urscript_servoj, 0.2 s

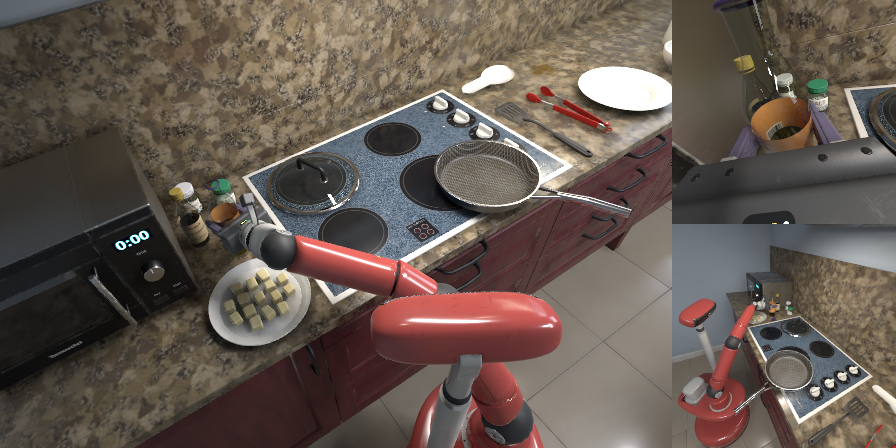R joints -61 28 42 51 -71 43 50, 238 704 1012, 49 85 -21, 87 -50 0, 61. Torso joints 172. Camera -334 224 1686, 64 23 -73, 24 -97 -9
servoj([-1.0627, 0.4926, 0.7281, 0.8870, -1.2343, 0.7545, 0.8772])
rq_move(113)
set_torso([0.172])

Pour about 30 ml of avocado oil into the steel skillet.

servoj([-1.0665, 0.4961, 0.7284, 0.8803, -1.2342, 0.7583, 0.8733])
rq_move(206)
